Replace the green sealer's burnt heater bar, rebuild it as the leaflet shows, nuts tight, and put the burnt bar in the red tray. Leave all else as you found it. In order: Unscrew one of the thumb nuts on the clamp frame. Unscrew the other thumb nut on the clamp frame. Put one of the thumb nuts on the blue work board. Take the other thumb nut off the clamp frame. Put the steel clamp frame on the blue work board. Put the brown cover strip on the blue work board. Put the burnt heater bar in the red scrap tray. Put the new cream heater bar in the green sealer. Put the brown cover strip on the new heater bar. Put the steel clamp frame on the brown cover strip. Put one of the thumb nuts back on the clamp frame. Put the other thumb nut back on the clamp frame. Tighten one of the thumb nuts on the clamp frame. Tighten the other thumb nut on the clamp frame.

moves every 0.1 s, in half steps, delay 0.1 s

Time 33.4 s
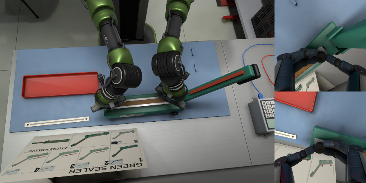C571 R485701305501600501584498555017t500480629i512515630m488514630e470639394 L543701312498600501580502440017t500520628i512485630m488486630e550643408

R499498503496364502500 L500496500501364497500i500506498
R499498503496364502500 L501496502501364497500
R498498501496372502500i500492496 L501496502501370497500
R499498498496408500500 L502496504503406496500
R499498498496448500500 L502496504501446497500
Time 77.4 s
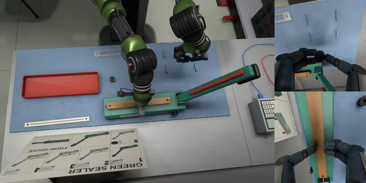C571 R514703308500600500488500599016t500484630i512516631m488517631e473644403 L561687349500600500599500487016t500518629i512484629m488485630e557655434

Rt500507495i500493496m500493496
Rt500510493i500491495m500491495
Ri500491496
R499490503
R499476503
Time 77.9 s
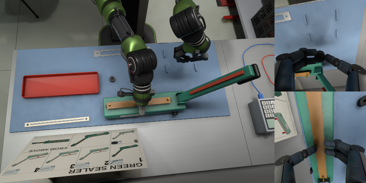C571 R514703308500600500488500599016t500484629i512517631m488517631e473644403 L561687349500600500599500487016t500518629i512484629m488485630e557655434

R499458503
R499446503
R498436510
R496430524
R491440554
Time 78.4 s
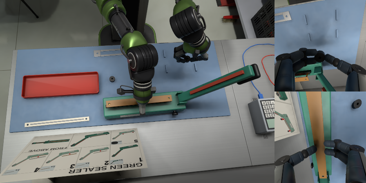C571 R514696309500600500488500599016t500484629i512516631m488516631e473645404 L561687349500600500599500487016t500518629i512484629m488485630e557655434

R485466590
R478492618
R475506635500500500500
R475512639
R476514641
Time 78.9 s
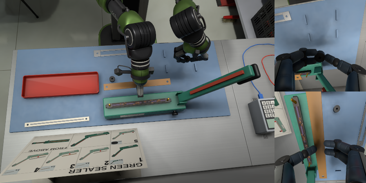C571 R511689326500600500488500599016t500484629i512516631m488516631e467652418 L561687349500600500599500487016t500518629i512484629m488485630e557655434

R476524637
R477542630
R481568605
R485596572
R492610542
